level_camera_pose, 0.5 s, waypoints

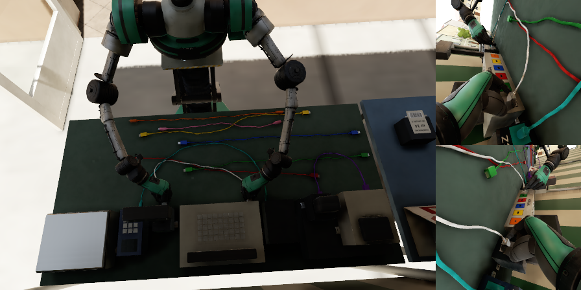R -241 1054 174, 4 77 -64, 100 -1 6, 4, tips 16 35 124, 16 62 125, 7 45 63, -10 43 56, -22 42 51. L 112 1054 189, 0 80 -60, 100 2 3, 3, tips 17 -35 124, 16 -62 126, 7 -45 63, -10 -44 56, -22 -41 51. Base. Camera 1099, -2 93 37, 100 2 0
R440763294504577436600499506004t500500500i500500500m500500500r500500500l500500500 L528763297500580440600502503003t500500500i500500500m500500500r500500500l500500500 B500500500

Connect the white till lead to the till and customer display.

R439764291504576435600499505000t503528488i506470486m500500501r500499501 L529764295501579438600502504000t501471487i505533485m500500501l501500501
